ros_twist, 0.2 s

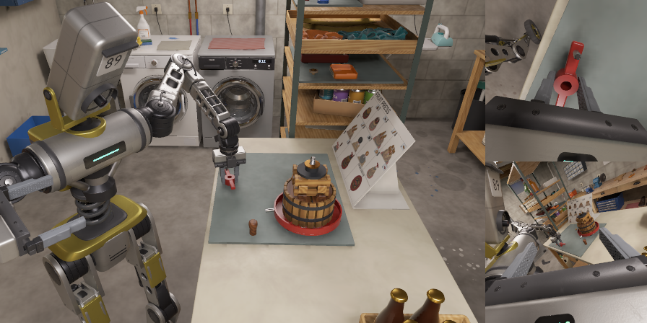R 320 -213 413, 8 99 -7, 96 -9 -25, 110. L 129 444 29, 0 0 -100, 58 81 0, 37. Base. Camera 915 -430 836, -54 65 -53, 77 64 0

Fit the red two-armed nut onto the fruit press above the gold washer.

right_twist: {linear: {x: 0.000, y: 0.000, z: 0.000}, angular: {x: 0.00, y: 0.00, z: 0.00}}
right_gripper: {position: 0.110}
left_twist: {linear: {x: 0.050, y: 0.004, z: 0.131}, angular: {x: 0.00, y: 0.00, z: -0.25}}
left_gripper: {position: 0.000}
cmd_vel: {linear: {x: 0.000, y: 0.000}, angular: {z: 0.00}}
